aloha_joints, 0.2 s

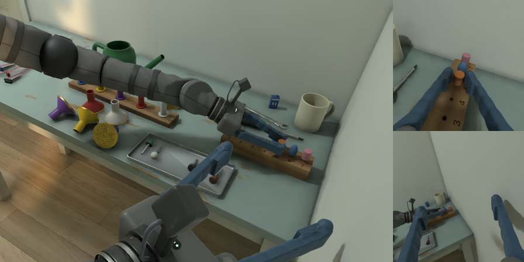R joints 15 76 -27 137 6 -38 -91, 555 -266 1096, 94 33 -11, 33 -94 -4, 124. L joints 55 13 -60 49 -101 16 -37, 825 10 864, 74 -57 -34, -61 -79 1, 24. Camera 380 -441 1359, 33 71 -63, 93 -37 7
[0.954, 0.223, -1.053, 0.856, -1.759, 0.274, -0.651, 0.19, 0.255, 1.325, -0.479, 2.391, 0.101, -0.670, -1.585, 1.00]

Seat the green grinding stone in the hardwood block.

[0.935, 0.323, -1.045, 1.072, -2.175, 0.375, -0.225, 0.19, 0.254, 1.325, -0.479, 2.392, 0.101, -0.671, -1.585, 1.00]
